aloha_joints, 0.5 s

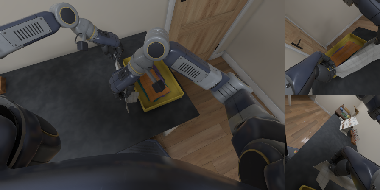R joints 9 58 -67 102 81 -84 -31, 301 96 203, 0 0 -100, -41 91 0, 0, tips 16 42 123, 21 56 125, 4 51 126, -13 48 121, -27 51 109. L joints 58 90 -96 94 112 -53 -39, 487 174 197, -1 0 -100, -41 91 0, 0, tips 16 -44 122, 22 -58 125, 4 -59 125, -12 -54 121, -28 -56 110. Torso joints 613. Base. Head 6 64. Camera 95 8 652, 43 4 -90, 10 -99 0
[1.008, 1.575, -1.675, 1.635, 1.960, -0.927, -0.672, 0.00, 0.016, -0.044, 0.122, 0.022, -0.058, 0.125, 0.004, -0.059, 0.125, -0.012, -0.054, 0.121, -0.028, -0.056, 0.110, 0.157, 1.020, -1.162, 1.780, 1.405, -1.472, -0.542, 0.00, 0.016, 0.042, 0.123, 0.021, 0.056, 0.125, 0.004, 0.051, 0.126, -0.013, 0.048, 0.121, -0.027, 0.051, 0.109, 0.613, 0.000, 0.000, 0.000, 0.101, 1.120]

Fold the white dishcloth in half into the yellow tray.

[0.834, 1.603, -1.715, 1.523, 1.925, -0.845, -0.538, 0.00, 0.017, -0.055, 0.117, 0.021, -0.047, 0.121, 0.004, -0.056, 0.123, -0.012, -0.054, 0.121, -0.028, -0.056, 0.110, 0.280, 1.044, -1.132, 1.686, 1.527, -1.568, -0.786, 0.00, 0.017, 0.059, 0.116, 0.020, 0.048, 0.122, 0.004, 0.045, 0.123, -0.013, 0.049, 0.121, -0.027, 0.051, 0.109, 0.614, 0.000, 0.000, 0.000, 0.101, 1.119]
